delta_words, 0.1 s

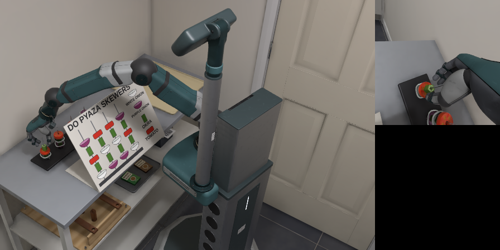R -520 1239 1269, 16 99 -1, -99 16 4, 31, tips 15 23 124, 21 70 125, 3 68 125. Base. Camera 1345, 3 66 75, 100 -5 0

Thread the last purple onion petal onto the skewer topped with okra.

R up 25 tipleft 4 open 31t500485500i500515500m501517500 B500500500
